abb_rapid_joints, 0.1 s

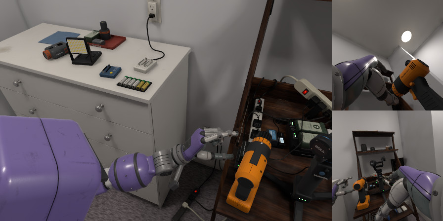R joints 15 48 109 133 101 -87 49, 310 -429 199, 71 41 -58, 69 -59 42, 96, tips 15 -12 123, 21 106 124, 4 106 125, -13 107 122. L joints 103 0 -60 72 32 27 26, 625 -246 164, 33 -94 5, -1 -5 -100, 54, tips 15 1 125, 15 -93 126, 6 -43 75, -10 -40 66. Torso joints 139. Camera 185 -266 654, 68 33 -66, 41 -91 -3
T_ROB_R: MoveAbsJ [14.8,47.8,108.8,133.3,100.8,-87.2,48.7], vmax, fine, tool0;
T_ROB_R: g_MoveTo 96.0;
T_ROB_R: Set_thumb [14.9,-12.0,123.1];
T_ROB_R: Set_index [21.1,105.6,124.2];
T_ROB_R: Set_middle [3.9,106.3,125.3];
T_ROB_R: Set_ring [-12.5,106.7,121.6];
T_ROB_L: MoveAbsJ [103.4,-0.3,-60.0,71.7,31.7,26.6,26.0], vmax, fine, tool0;
T_ROB_L: g_MoveTo 53.8;
T_ROB_L: Set_thumb [15.4,0.6,124.5];
T_ROB_L: Set_index [15.1,-93.3,125.6];
T_ROB_L: Set_middle [6.0,-43.3,74.7];
T_ROB_L: Set_ring [-9.5,-40.3,66.1];
Set_torso [138.5];

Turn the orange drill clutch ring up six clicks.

T_ROB_R: MoveAbsJ [14.8,47.8,108.8,133.3,100.7,-87.2,48.7], vmax, fine, tool0;
T_ROB_L: MoveAbsJ [104.0,-1.4,-60.3,69.6,31.5,27.4,26.3], vmax, fine, tool0;
T_ROB_L: g_MoveTo 52.1;
T_ROB_L: Set_thumb [15.4,-1.4,124.5];
T_ROB_L: Set_index [15.1,-91.3,125.6];
T_ROB_L: Set_middle [6.0,-43.3,74.8];
T_ROB_L: Set_ring [-9.5,-40.3,66.0];
